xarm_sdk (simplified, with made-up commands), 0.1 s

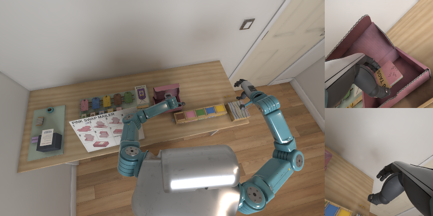R 570 -196 415, 29 10 -95, 89 33 31, 55, tips 15 12 124, 21 82 125, 4 82 126. L 548 191 97, -1 0 -100, -87 -50 1, 59, tips 15 -8 124, 21 -82 125, 4 -83 126. Base. Camera 20 111 1151, 40 9 -91, 28 -96 2
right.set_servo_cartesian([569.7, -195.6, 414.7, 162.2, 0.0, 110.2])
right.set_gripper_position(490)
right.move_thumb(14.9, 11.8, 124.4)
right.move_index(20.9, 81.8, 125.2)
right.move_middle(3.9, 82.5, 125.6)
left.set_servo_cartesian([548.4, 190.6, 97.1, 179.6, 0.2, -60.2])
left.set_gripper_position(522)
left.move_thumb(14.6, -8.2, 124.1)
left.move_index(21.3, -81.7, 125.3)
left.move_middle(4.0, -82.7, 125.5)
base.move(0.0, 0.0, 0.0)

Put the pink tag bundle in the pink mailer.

right.set_servo_cartesian([569.7, -195.4, 414.9, 162.2, 0.0, 110.2])
right.set_gripper_position(495)
right.move_thumb(14.7, 11.4, 124.7)
right.move_index(21.3, 81.6, 125.1)
right.move_middle(3.9, 82.7, 125.6)
left.set_servo_cartesian([556.1, 193.9, 56.5, 179.8, 0.0, -60.2])
left.set_gripper_position(393)
left.move_thumb(15.3, -25.0, 122.6)
left.move_index(21.1, -70.3, 124.3)
left.move_middle(4.1, -78.3, 124.1)
